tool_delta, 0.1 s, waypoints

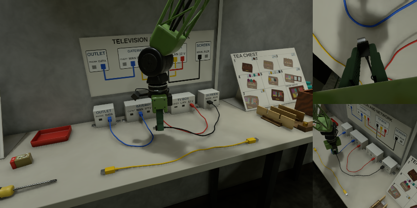R -5 305 550, 0 100 0, -6 0 100, 20. Base. Camera 361, -2 35 94, 100 6 0

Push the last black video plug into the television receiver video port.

R453574498500500566480 B500500500
